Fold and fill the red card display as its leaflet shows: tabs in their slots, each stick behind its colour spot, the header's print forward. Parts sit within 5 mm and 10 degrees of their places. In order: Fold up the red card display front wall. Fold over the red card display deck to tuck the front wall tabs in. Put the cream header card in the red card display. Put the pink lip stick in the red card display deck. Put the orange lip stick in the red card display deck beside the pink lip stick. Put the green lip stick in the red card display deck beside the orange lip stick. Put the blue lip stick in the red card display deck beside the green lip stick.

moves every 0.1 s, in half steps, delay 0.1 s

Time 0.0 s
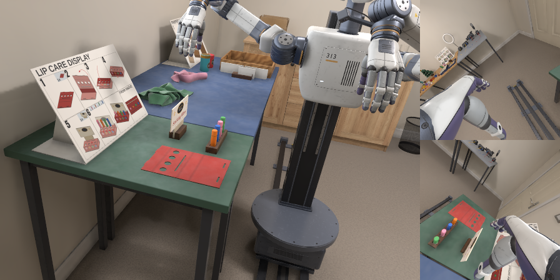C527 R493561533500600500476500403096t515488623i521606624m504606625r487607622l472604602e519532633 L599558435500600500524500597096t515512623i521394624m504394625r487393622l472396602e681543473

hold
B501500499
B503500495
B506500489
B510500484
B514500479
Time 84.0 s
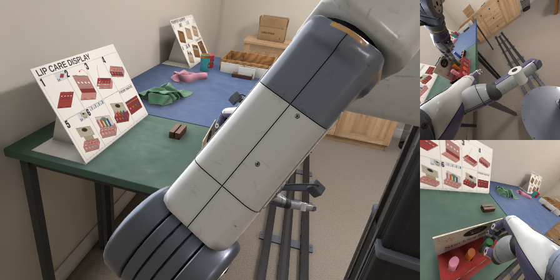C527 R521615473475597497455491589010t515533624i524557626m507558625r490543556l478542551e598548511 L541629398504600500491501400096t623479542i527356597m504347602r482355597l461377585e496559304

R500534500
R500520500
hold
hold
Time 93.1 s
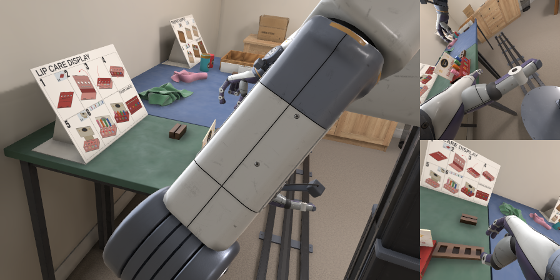C527 R528602523478597487417489555041t515519624i524574625m506575625r490540566l478539559e616501523 L541629398504600500491501400096t623479542i527356597m504347602r482355597l461377585e496559304

hold
hold
hold
hold
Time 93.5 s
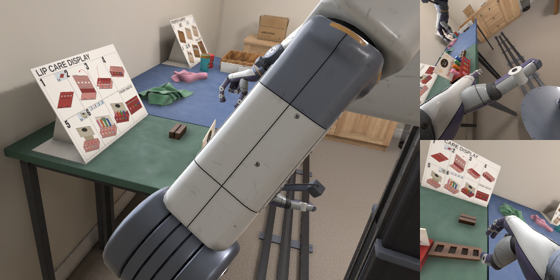C527 R528602524478597487417488554041t515519624i524574625m506575625r490540566l478539560e617500523 L541629398504600500491501400096t623479542i527356597m504347602r482355597l461377585e496559304

hold
hold
hold
hold
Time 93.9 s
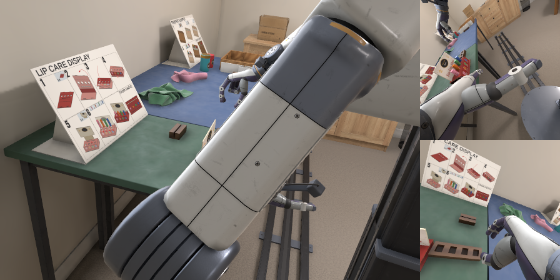C527 R528602524478597487417488554041t515519624i524574625m506575625r490540566l478539560e617500523 L541629398504600500491501400096t623479542i527356597m504347602r482355597l461377585e496559304

hold
hold
hold
hold
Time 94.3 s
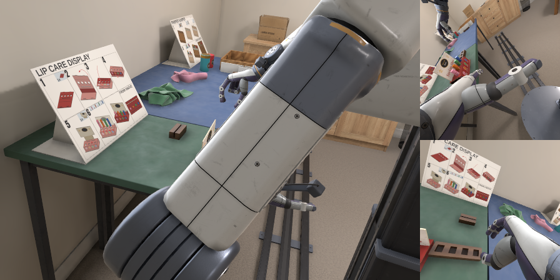C527 R528602524478597487417488554041t515519624i524574625m506575625r490540566l478539560e617500523 L541629398504600500491501400096t623479542i527356597m504347602r482355597l461377585e496559304

hold
hold
hold
hold
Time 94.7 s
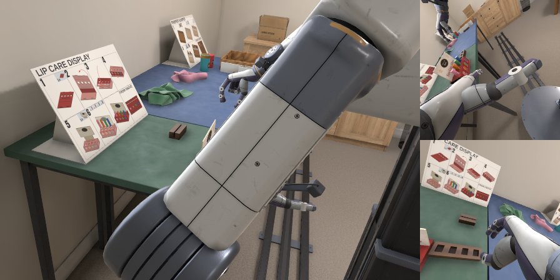C527 R528602524478597487417488554041t515519624i524574625m506575625r490540566l478539560e617500523 L541629398504600500491501400096t623479542i527356597m504347602r482355597l461377585e496559304

done
